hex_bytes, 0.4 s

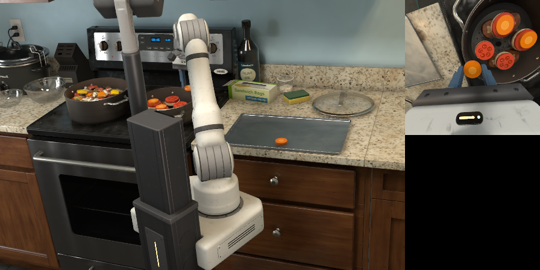R -125 768 2087, 0 100 -2, -86 1 52, 41. Base. Camera 923, -4 43 90, 100 10 0

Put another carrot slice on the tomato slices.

755C2C8A3800800800A38800800800
